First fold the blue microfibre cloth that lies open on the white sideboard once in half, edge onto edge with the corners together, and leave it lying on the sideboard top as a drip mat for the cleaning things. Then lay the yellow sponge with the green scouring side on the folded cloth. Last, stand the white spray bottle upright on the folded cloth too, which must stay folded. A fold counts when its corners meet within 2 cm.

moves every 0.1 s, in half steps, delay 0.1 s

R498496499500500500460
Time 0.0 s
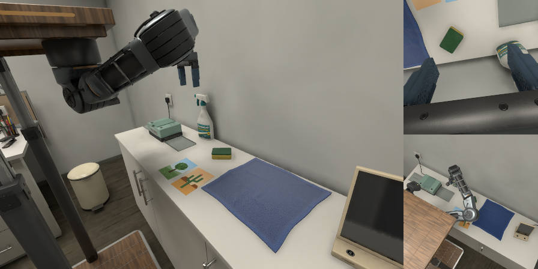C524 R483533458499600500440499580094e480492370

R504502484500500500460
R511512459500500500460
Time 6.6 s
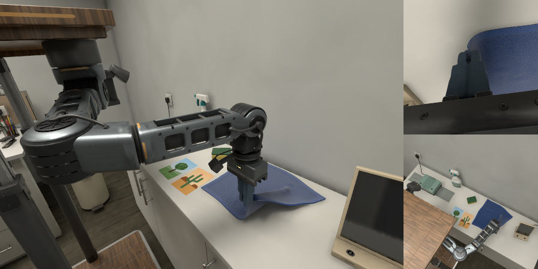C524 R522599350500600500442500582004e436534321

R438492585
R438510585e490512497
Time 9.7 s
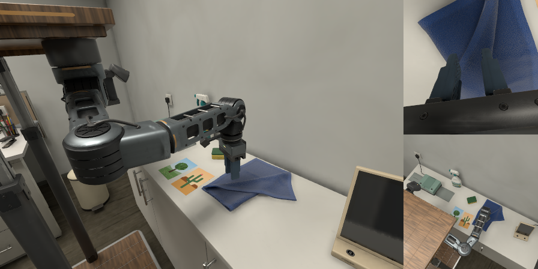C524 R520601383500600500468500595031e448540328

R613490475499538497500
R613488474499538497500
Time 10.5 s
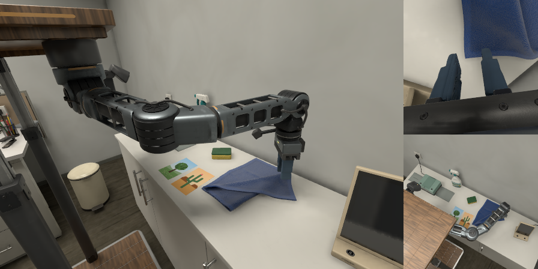C524 R558599375500600501511499599031e472537348

hold
hold
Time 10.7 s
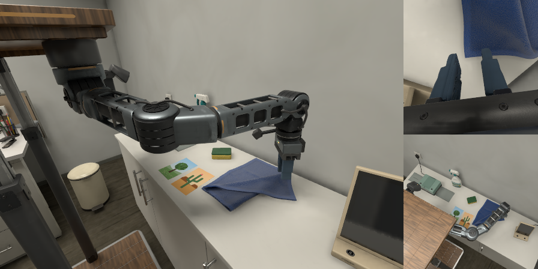C524 R558599375500600500511500599031e472538348

R497496501
R496494500
R496492500
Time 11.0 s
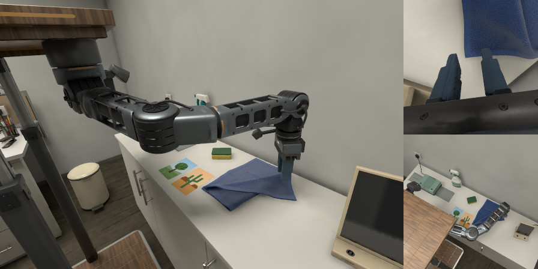C524 R558599375500600500511500599031e471538348

hold
hold
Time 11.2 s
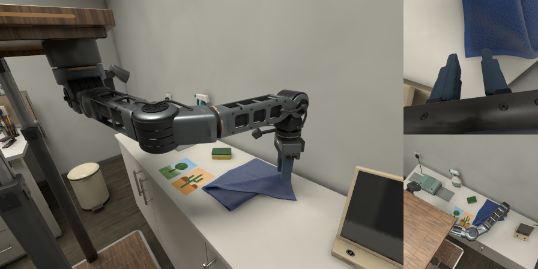C524 R558598375500600500511500599031e471537348

hold
R510518498500506500500e511506514
R523544498500512500500e520514528
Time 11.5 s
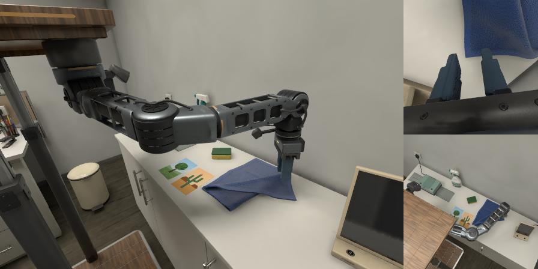C524 R558598375500600500511500599031e471537348

R532568498500514500500
R533576496500516500500
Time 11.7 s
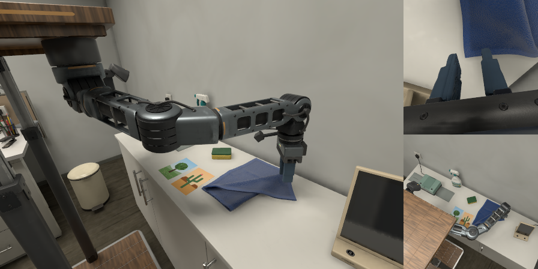C524 R559601375500600500514500599031e473539351

R523568498500512500500
R512556499
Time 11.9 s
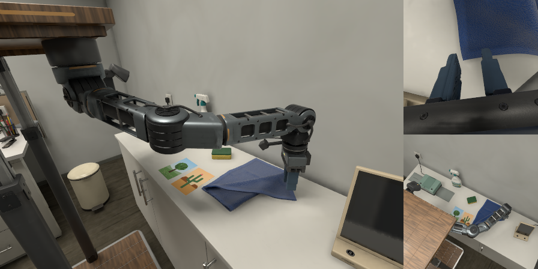C524 R563609375499600500519500598031e476543356

R503536499499502497500
R499522502
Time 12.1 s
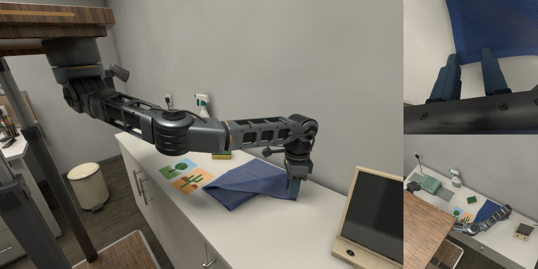C524 R565618374499600500523500597031e478546359

hold
R497500501
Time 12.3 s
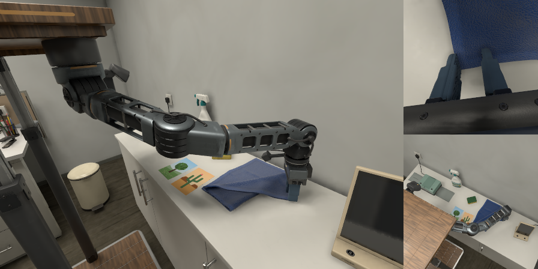C524 R565621374500600500523500597030e477548359

hold
hold
R499502506500500500490
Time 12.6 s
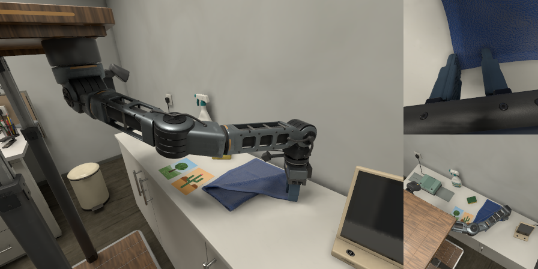C524 R565621374500600500523500597030e477548359

R502502514500500500490
R502500519500500500490
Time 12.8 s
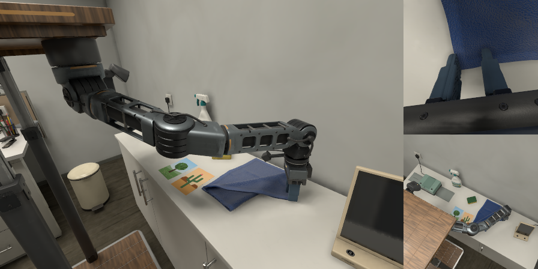C524 R566621375500600500523500597030e477548359

R501500516500500500490
R500502509500500500490
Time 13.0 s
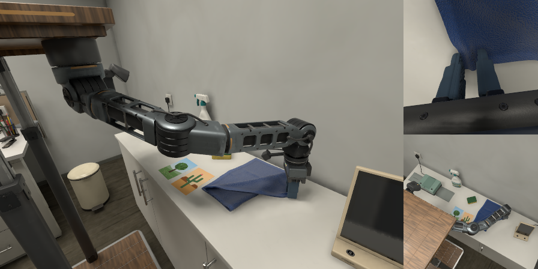C524 R566621376500600500523500597020e478548360

R497502505500500500491
R497500501500500500495
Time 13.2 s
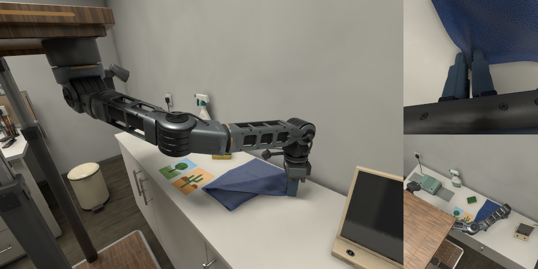C524 R566621378500600500523500597008e479548361

R497496501500498500500
R495472511500486496500e495482482
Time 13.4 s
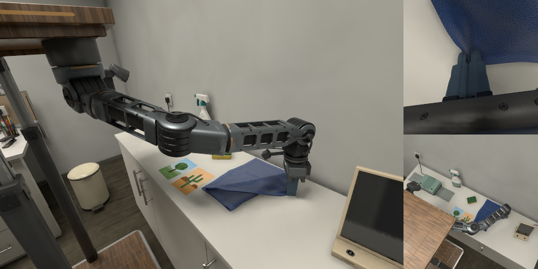C524 R566621378500600500523500597005e479548361

R493444523502472492500
R491424540503464490500
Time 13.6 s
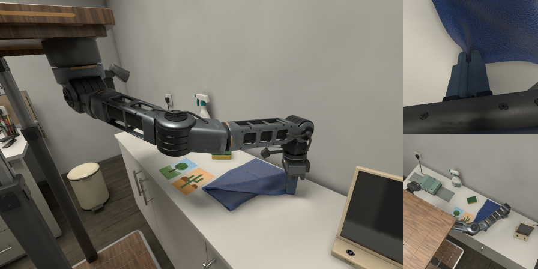C524 R566618379502600500517500599004e478547360

R489418559504460488500
R484428573502458487500
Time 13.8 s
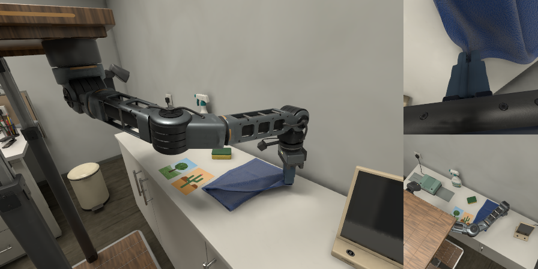C524 R565610384505600502503498600004e477543356

R482438582502458487500e495474487
R480456590503460490500
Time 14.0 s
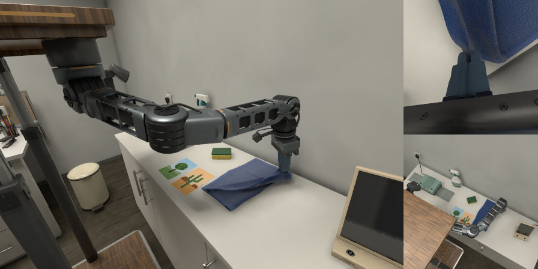C524 R564603392510599504487498599004e475541354

R479470597503458490500
R479488601504458488500
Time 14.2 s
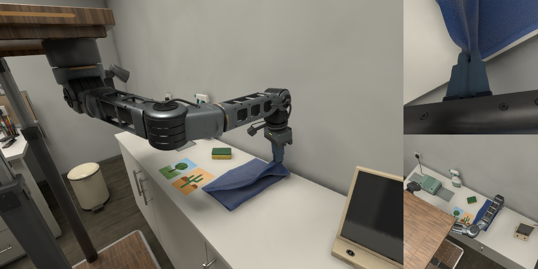C524 R562599402513599506473498596004e475539353

R477502600504458488500e510512516
R478524594503462490500e507518517
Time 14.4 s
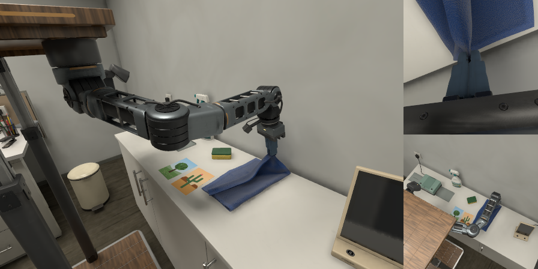C524 R559598412516598509458498591004e476540354

R482540587503466490500
R483556574501478494500
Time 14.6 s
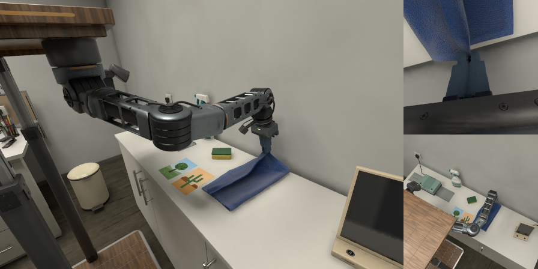C524 R557602422518598513446499584004e477541356

R485564557
R490556538501498498500
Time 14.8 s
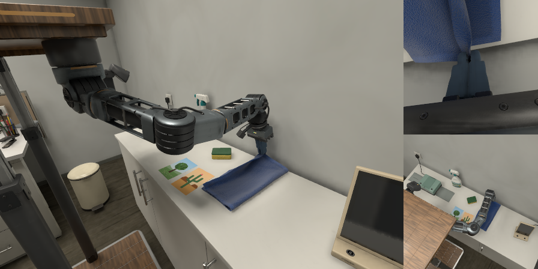C524 R556608429519597514441500581004e478545359

R494542521
R496520509e500508504
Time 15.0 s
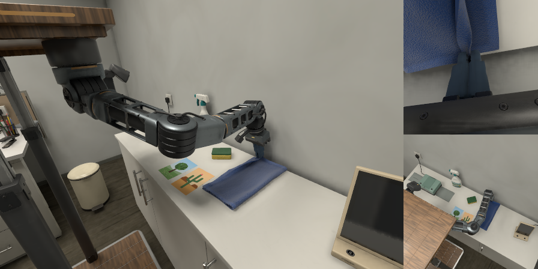C524 R555613432519597514440500580004e479549362

hold
hold
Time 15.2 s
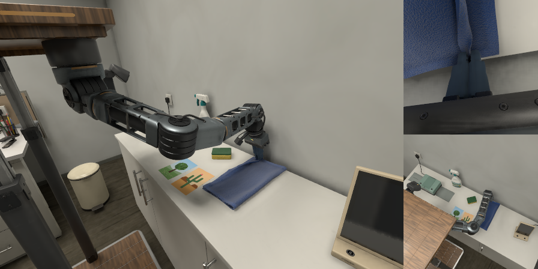C524 R555616434520597514440500580004e479551363

hold
R498496499500500500522
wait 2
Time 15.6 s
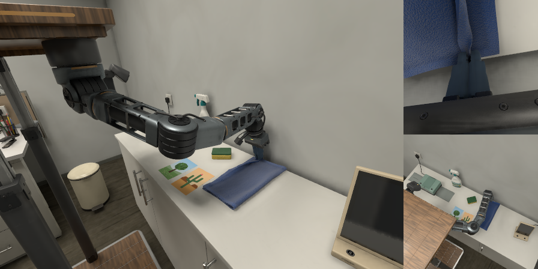C524 R555616434519597514441500580004e479550362

hold
hold
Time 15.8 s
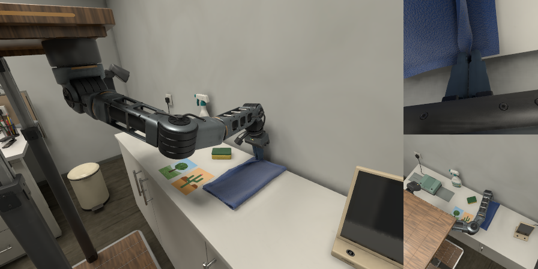C524 R555616434519597514441500580010e479550362

hold
R496496503
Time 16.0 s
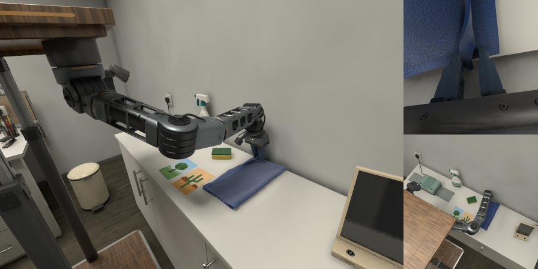C524 R555616434519597514441500580023e479550362

R489494513
R480494522
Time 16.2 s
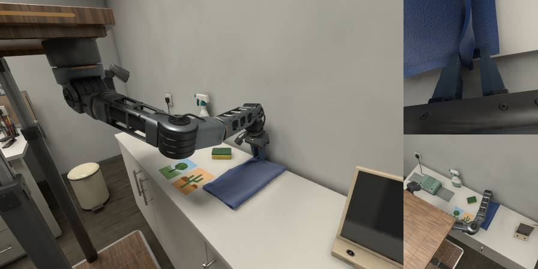C524 R555616434519597514441500580026e479550362

R475494528
R474496530
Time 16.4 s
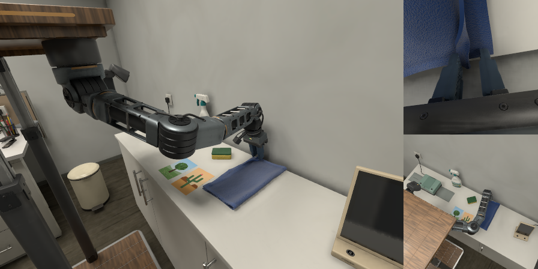C524 R553616436519597514440500580026e479551363

R476504531
R479510525
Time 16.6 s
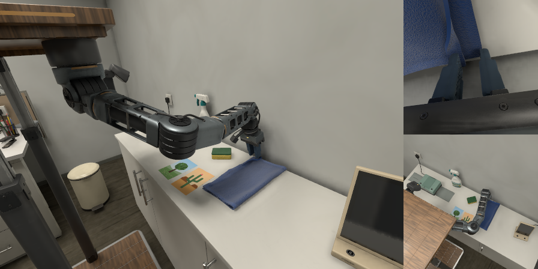C524 R550616439520597514440500580026e479551363

R480490517
R482460509e504476493
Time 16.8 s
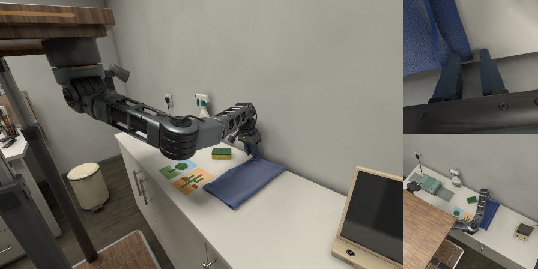C524 R548617442519597514440500580026e479553364

R483436503
R487432500
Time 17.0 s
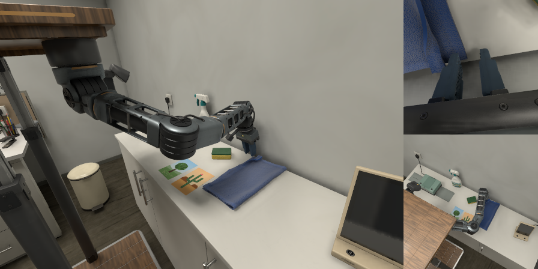C524 R546614443520597514441500580026e479551363

R492456498
R496482500
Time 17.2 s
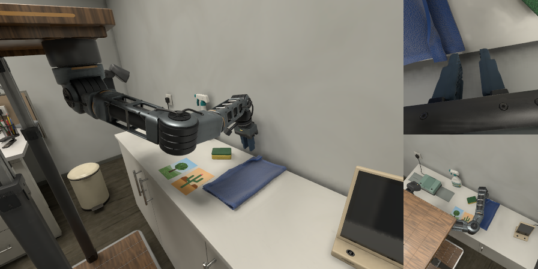C524 R545607443520597514441500580026e480547362

hold
hold
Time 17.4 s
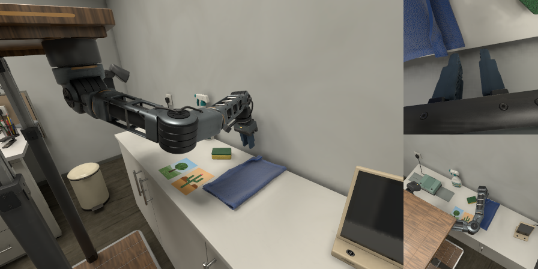C524 R545605443520597514441500580026e480546362

R512504484500500500510
R525514468
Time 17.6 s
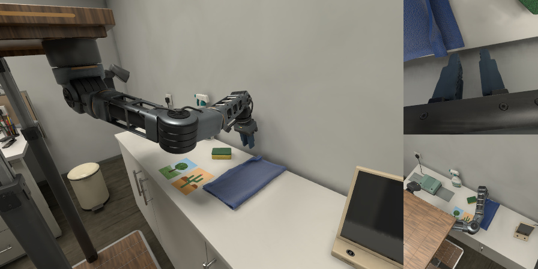C524 R545605443519597514440500580026e480546362

R528518462
R527516464e497502496
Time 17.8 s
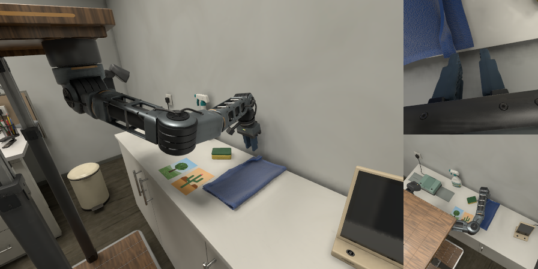C524 R548607439519597514441500580026e479547361

R525514468
R520512474
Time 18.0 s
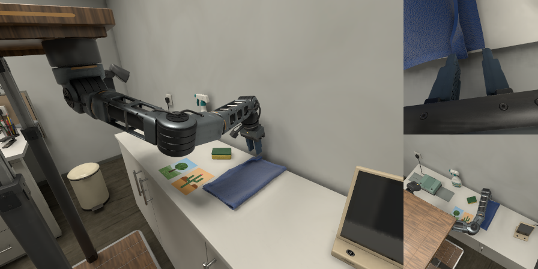C524 R551609435519597514440500580036e479548361

R510522485
R504530493
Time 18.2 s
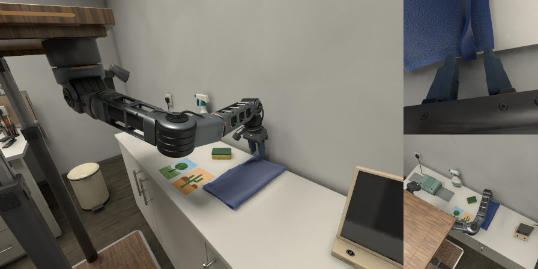C524 R553611433519597514440500580036e478548361

R497530501
R496522504
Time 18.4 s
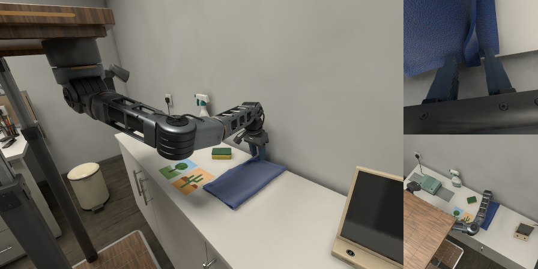C524 R553615433519597514440500580036e478550361

R492510507
R490498511
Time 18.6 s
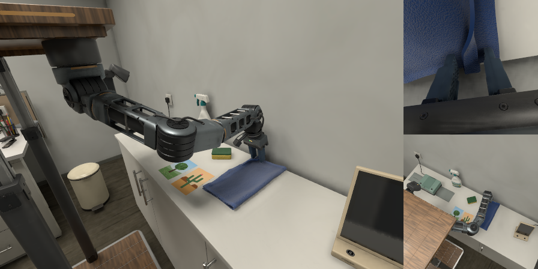C524 R553618433519597514441500580036e478552361

R486488515
R483480521e503488499
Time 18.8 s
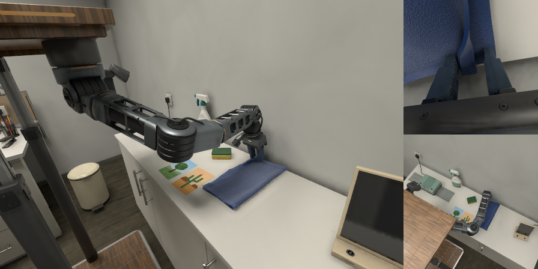C524 R552618434519597514441500580036e478552362

R480484522
R480492522
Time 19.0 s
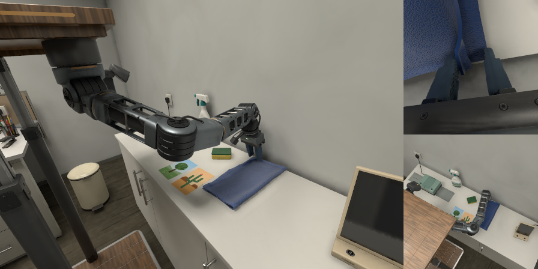C524 R550616437520597514441500580036e478552362

R480504523
R480510523
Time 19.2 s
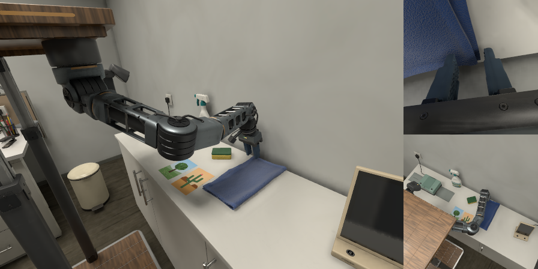C524 R548616439520597514441500580036e478551362

R480512523
R483506521
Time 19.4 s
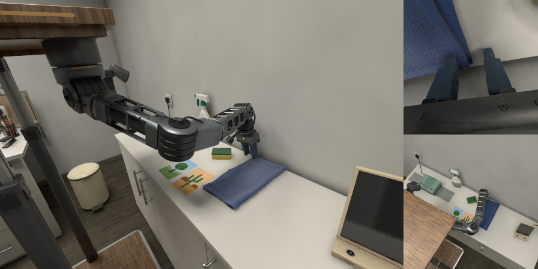C524 R546617441519597514440500580036e478552363

R484488514
R486464506e504480496
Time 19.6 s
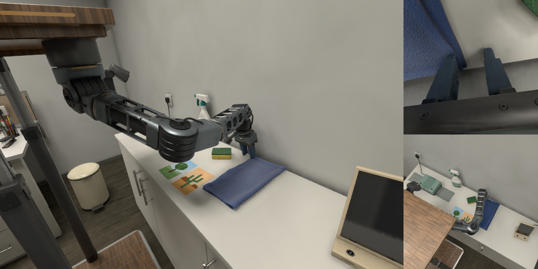C524 R545618443519597514440500580036e478553363

R487436500e505464489
R487424498e503460486
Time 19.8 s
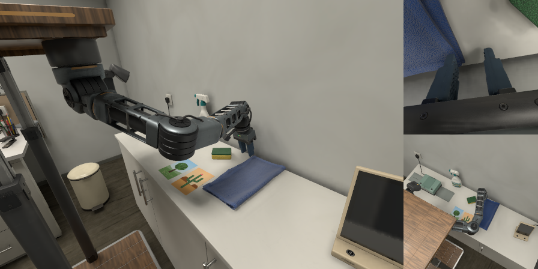C524 R543614444519597514441500580036e479552363

R490444497
R494478499
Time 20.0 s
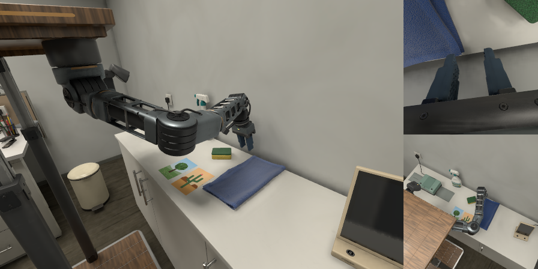C524 R542606443520597514441500580036e479547361

hold
hold
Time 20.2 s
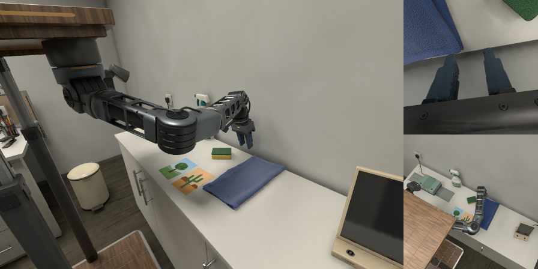C524 R542605443519597514441500580036e479546361

R477496506499516506540
R451494514497534510540
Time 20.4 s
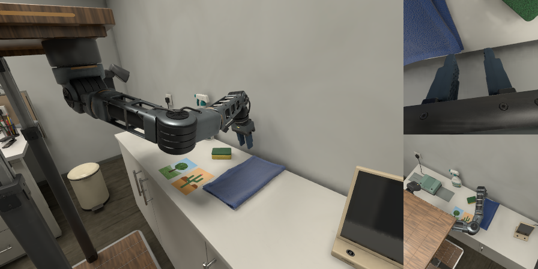C524 R542605443519597514441500581036e479546361

R427496522496550516540
R412502524496562518540e507512517
